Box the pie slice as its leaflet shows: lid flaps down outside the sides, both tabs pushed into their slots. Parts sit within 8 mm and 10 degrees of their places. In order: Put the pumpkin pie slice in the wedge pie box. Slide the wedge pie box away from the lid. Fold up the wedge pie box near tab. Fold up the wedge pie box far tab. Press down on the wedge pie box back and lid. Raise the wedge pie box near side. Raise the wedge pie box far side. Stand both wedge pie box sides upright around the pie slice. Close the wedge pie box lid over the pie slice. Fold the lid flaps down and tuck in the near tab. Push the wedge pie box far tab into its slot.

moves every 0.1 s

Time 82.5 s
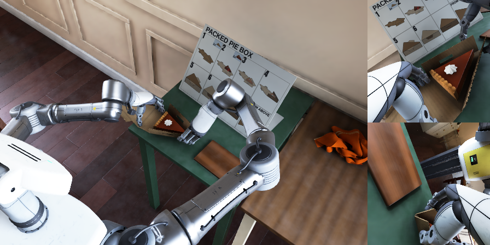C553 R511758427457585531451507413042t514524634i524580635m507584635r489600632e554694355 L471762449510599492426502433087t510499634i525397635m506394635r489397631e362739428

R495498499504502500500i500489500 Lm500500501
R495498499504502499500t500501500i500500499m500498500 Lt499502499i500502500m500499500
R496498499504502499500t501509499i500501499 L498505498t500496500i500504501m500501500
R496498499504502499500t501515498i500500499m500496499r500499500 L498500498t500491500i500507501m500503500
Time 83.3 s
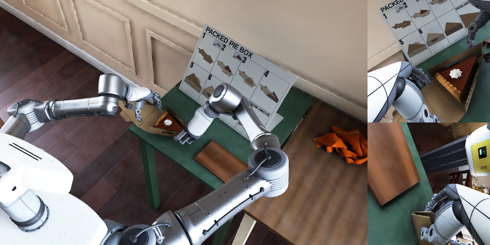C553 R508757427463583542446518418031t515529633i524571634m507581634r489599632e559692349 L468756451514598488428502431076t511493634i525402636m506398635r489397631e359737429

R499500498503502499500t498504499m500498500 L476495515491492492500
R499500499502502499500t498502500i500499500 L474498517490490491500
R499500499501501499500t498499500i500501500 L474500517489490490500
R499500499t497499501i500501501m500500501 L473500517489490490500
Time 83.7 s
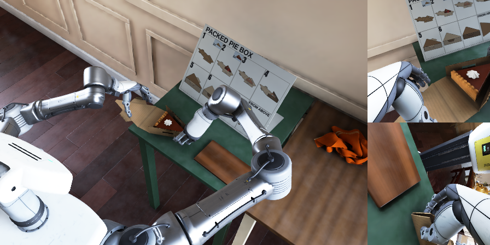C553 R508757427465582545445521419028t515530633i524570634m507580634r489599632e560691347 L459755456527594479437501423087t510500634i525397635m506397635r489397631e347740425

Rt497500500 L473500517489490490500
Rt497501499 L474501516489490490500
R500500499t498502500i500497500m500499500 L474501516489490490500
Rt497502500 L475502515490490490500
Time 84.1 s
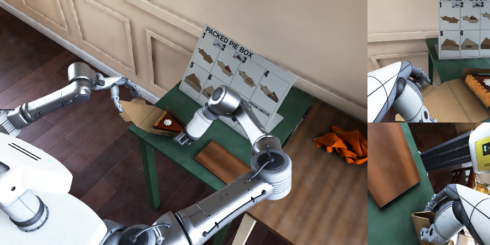C553 R508757427465582545445521419031t515528634i525572635m507580635r489599632e560691347 L448755464546583468450495414087t510500634i525397635m506397635r489397631e337743419

R499500499t497502500 L476506514490492489500
Rt498503499m500498499 L478512513490494488500
R500501499t498503499m500498500 L483519510491496489500
R500501499t498503499 L488524507492498490500
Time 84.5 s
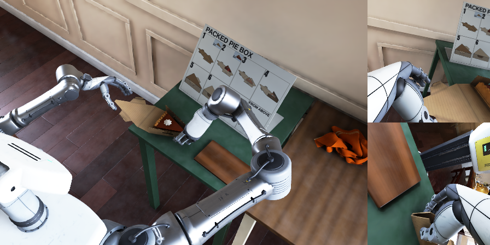C553 R508758427465582545445521419029t515529634i525571635m507578635r489599632e560691347 L439759469562569462457490410087t510500634i525397635m506397635r489397631e330748412

Rt497503499 L495526503495500492500
Rt497502500 L500525499498500496500
Rt497502500 L502517497
Rt497502500 L501506498
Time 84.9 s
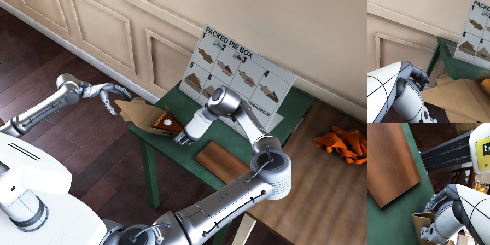C553 R508758426465582545445521419028t515530634i525570635m507577635r489599632e560692347 L438769470567562459456489411087t510500634i525397635m506397635r489397631e330754407

Rt497503499i500498499
Rt498503499 L500499499500500500500
Rt498503499 L500499499
Rt497502500i500498500m500499500
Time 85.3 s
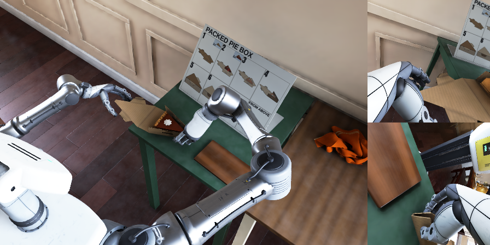C553 R508758427465582545445521419026t515531634i525570635m507577635r489599632e560692347 L438769470567562459456488411087t510500634i525397635m506397635r489397631e330754407

Rt497502500
Rt497502500
R500499498t497503499i500497500m500499500
Rt497503499
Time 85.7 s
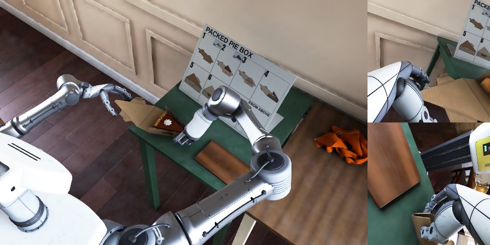C553 R508758426465582545445521419026t515531634i525569635m507576635r489599632e560692347 L438769470567562459456488411087t510500634i525397635m506397635r489397631e330754407

Rt497504499m500499500
Rt497504499i500497499m500499500
Rt497504499
Rt497504499m500499500
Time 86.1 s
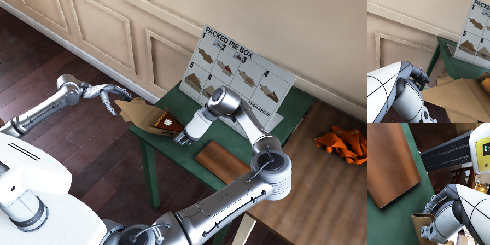C553 R508758426465582545445521419023t516532634i525568635m507575635r489599632e560692347 L438769470567562459456488411087t510500634i525397635m506397635r489397631e330754407

Rt497504499
Rt497504499
R500499499t496504499
Rt496504499i499497499m500499499
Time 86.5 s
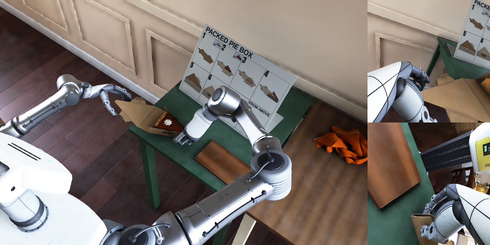C553 R508758426465582545445521419022t516533634i525567635m507575635r489599632e560692347 L438769470567562459456488411087t510500634i525397635m506397635r489397631e330754407

Rt496504499
Rt496504499
Rt496504499r500499500
Rt496503498
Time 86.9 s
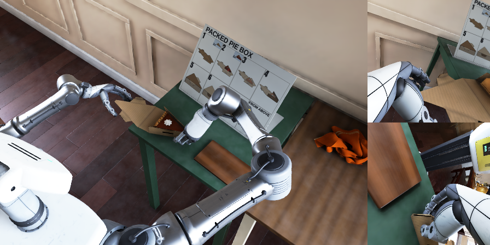C553 R508758426465582545445521419020t516534634i525567635m506574634r489598632e560692347 L438769470567562459456488411087t510500634i525397635m506397635r489397631e330754407

R500499499t496503498i500497499
R501500500498500502500t496503498m500499500
R501500501495500503500t496504499r500499500e494503511
R501501501493500504500t495504499
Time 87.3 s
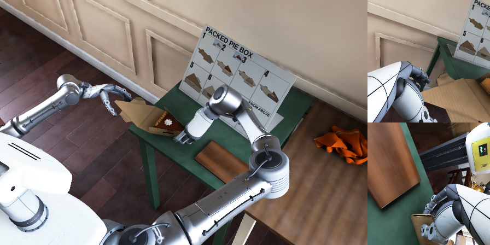C553 R508758427463583541444515419019t516534633i525566634m507574634r489597632e559692348 L438769470567562459456488411087t510500634i525397635m506397635r489397631e330753407

R501501502493500504500t495504499i500496499
R501503502492500505500t495504499r500499500
R502503502493500504500t495505499m500498500
R501502501495500503500t495505499
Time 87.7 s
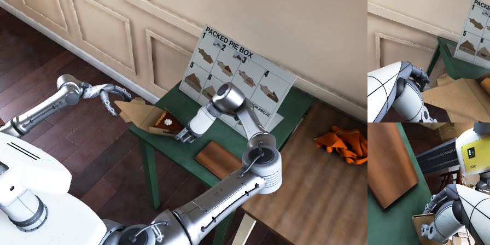C553 R509759427457584532444503417018t516535633i525565634m507574635r489596632e556695353 L438769470567562459456488411087t510500634i525397635m506397635r489397631e330753407

Rt495505498r500499500
Rt495505498
Rt495505499m500497499r500499500
Rt499493500i500499500m500500501
Ri500500501m500501500
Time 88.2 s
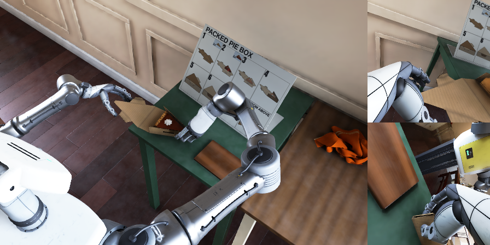C553 R509759427456584531444502417021t516532633i525565634m507574635r489595632e555696354 L438769470567562459456488411087t510500634i525397635m506397635r489397631e330753407

Ri499500500m500501500
Rt499492500i500500499m500500499
Rt499493501m500499500r500501500
Rt499496501
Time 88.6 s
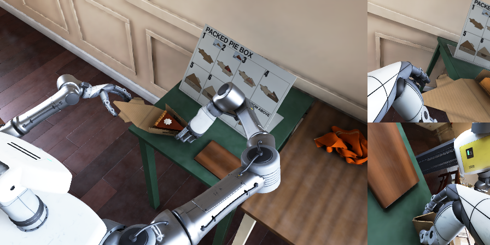C553 R509759427457584531444502417031t514523633i525565634m507575635r489596632e555696354 L438769470567562459456488411087t510500634i525397635m506397635r489397631e330753407

Rt500503500
Rt501506500i500500501
Rt501507500
Rt501508499
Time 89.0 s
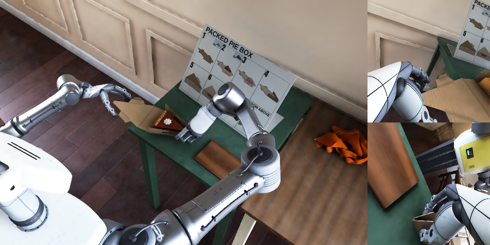C553 R509759428457584531444502417028t515526634i525566635m507575635r489596632e555696354 L438769470567562459456488411087t510500634i525397635m506397635r489397631e330753407

Rt502509499
Rt502509498
hold
Rt501503499
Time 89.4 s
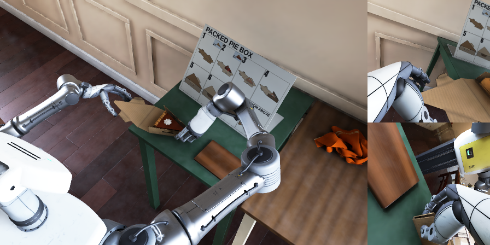C553 R509759427457584531444502417021t516533633i525566635m507575635r489596632e555696354 L438769470567562459456488411087t510500634i525397635m506397635r489397631e330753407

hold
hold
R500499500
R501500501
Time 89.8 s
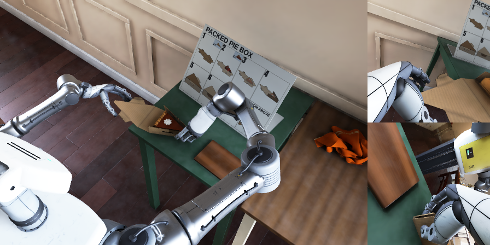C553 R509759428457584531444502417021t516533632i525566635m507575635r489596632e555696354 L438769470567562459456488411087t510500634i525397635m506397635r489397631e330753407

R501500501
R501500501
hold
hold
hold
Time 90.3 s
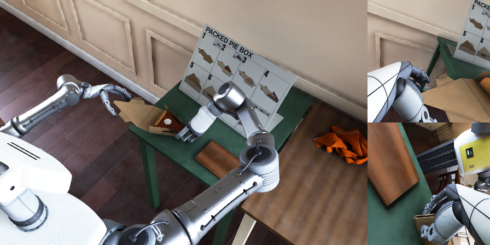C553 R509759428456584531444502417021t516533632i525566635m507575635r489596632e554696354 L438769470567562459456488411087t510500634i525397635m506397635r489397631e330753407

R501500500
R501500501
R501500502
R501500502
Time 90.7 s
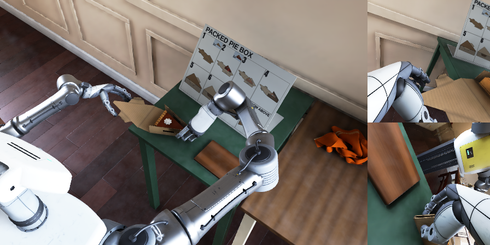C553 R510760429456584531444502417021t516533632i525566635m507575635r489596632e554697355 L438769470567562459456488411087t510500634i525397635m506397635r489397631e330753407

R501500501
hold
hold
Rt499496500i500497500m500497501
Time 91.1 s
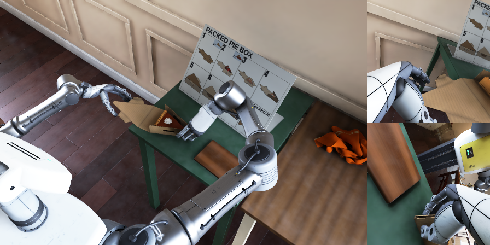C553 R510760430457584531444502417021t516533632i525566635m507575635r489596632e554697355 L438769470567562459456488411087t510500634i525397635m506397635r489397631e330753407

Rt499494500
Rt499493500
hold
Rt500500499
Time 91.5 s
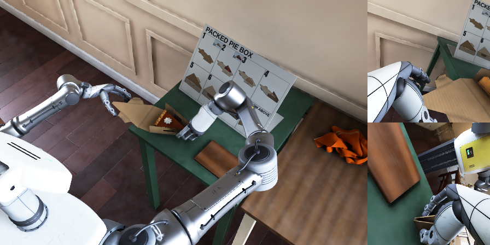C553 R510760430457584531444502417027t514525633i526564635m507573637r489596632e554697355 L438769470567562459456488411087t510500634i525397635m506397635r489397631e330753407

Rt501506500
hold
hold
hold
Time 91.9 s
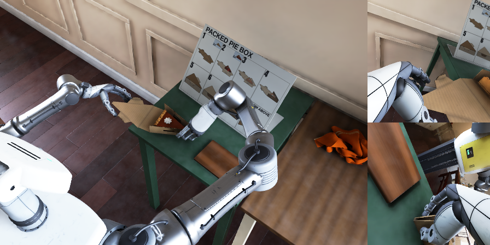C553 R510760430457584531444502417023t515529633i526564635m507573637r489596632e554697355 L438769470567562459456488411087t510500634i525397635m506397635r489397631e330753407

hold
hold
Rr499494500
hold
hold
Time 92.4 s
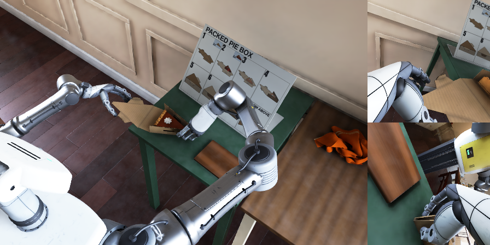C553 R510760430457584531444502417023t515529633i526564635m507573637r488591632e554697355 L438769470567562459456488411087t510500634i525397635m506397635r489397631e330753407

Rr500495500
Rr500495500
Rr500495500
Rr500495500
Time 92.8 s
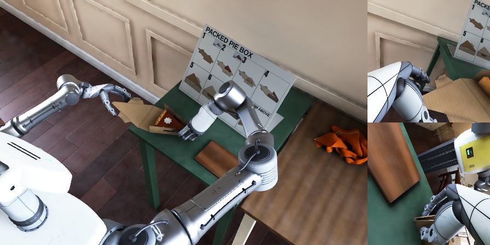C553 R510760430457584531444502417023t515529633i526564635m507573637r488586632e554697355 L438769470567562459456488411087t510500634i525397635m506397635r489397631e330753407

hold
hold
R500499500
R500499501
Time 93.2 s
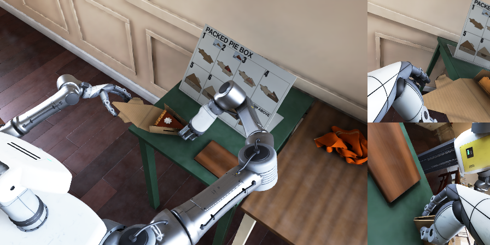C553 R510760430457584531444502417022t515529633i526564635m507573637r488583632e553697356 L438769470567562459456488411087t510500634i525397635m506397635r489397631e330753407

R500500501
R500500501
hold
R500499500
hold
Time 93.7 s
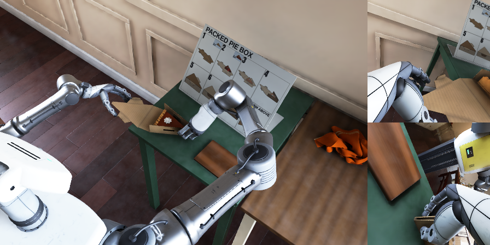C553 R510760431457584531444502417022t515530633i526564635m507573637r488583632e553697356 L438769470567562459456488411087t510500634i525397635m506397635r489397631e330753407

hold
R500500499t499497501i499500500m500497498r500498500
R500500500t500502500i499498499m500495498r500494500
Rt500507499i499496499r500491500
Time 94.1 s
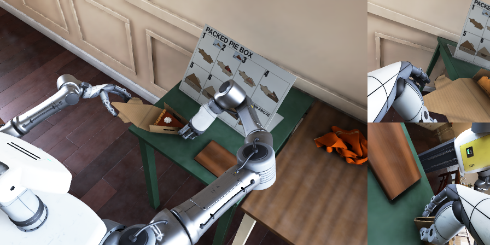C553 R510760431457584531444502417022t515529633i525563635m507571635r488579632e553697357 L438769470567562459456488411087t510500634i525397635m506397635r489397631e330753407

R500500500t501511498i499495499r500489500
Rt500509498r500489500
Rt500508498i499496499m500497499r500497499
Rt500509498r501496499
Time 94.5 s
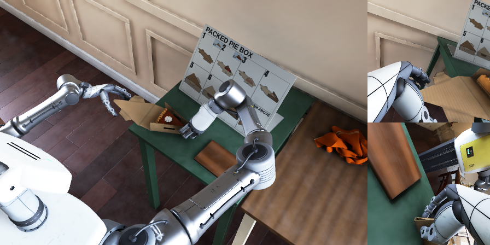C553 R510760431457584531444502417017t515531633i524561635m507568635r488574632e552697357 L438769470567562459456488411087t510500634i525397635m506397635r489397631e330753407

Rt500509498i500496499m500498500r501496498
Rt500509498r500497499
Rt500509498i500495499
Rt500510498r500498499 L501499498
Rt500510498 L507497495500497500500
Rt500510498 L514494491500495500500
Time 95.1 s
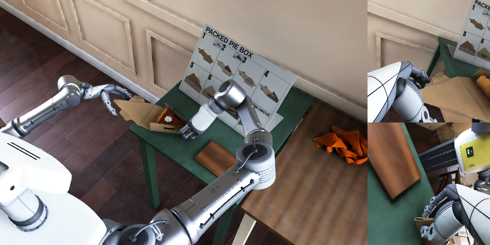C553 R510760431457584531444502417016t515532634i525560635m507568635r489574632e552697357 L440768469568562461459488410087t510500634i525397635m506397635r489397631e330754407

Rt500509498r500498499 L515487489500495500500
Rt500509498r500499500 L513478491500497499500
Rt500509497i499495498 L511469493
Rt500510497 L510465494
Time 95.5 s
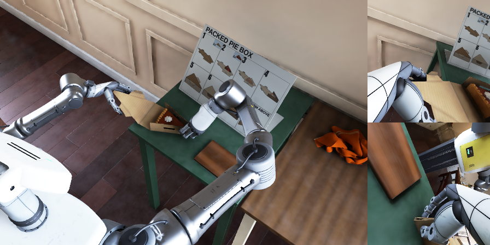C553 R510760431457584531444502417016t516532634i525560635m507568635r489574632e552697357 L445761466570561463462488408087t510501634i525397635m506397635r489397631e333755408

Rt500509497 L511463493501500500500
Rt500509498r500498499 L514465492
Rt500509498 L519468489501501501500
Rt500510498m500499500 L523471487502502501500
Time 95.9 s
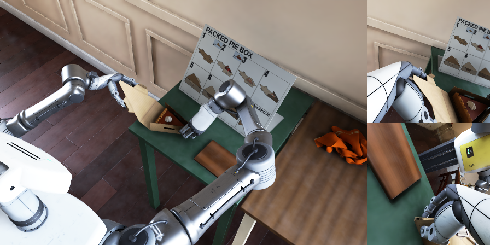C553 R510760431457584531444502417016t516532633i525560635m507568635r489574631e552697357 L453745462569563464462490408087t510501634i525397635m506397635r489397631e338750414

Rt500510497r500499500 L525473486503502500500
Rt500510497 L526474485503502500500
Rt500510497 L528477484504503502500
Rt500509498 L530480483506504503500
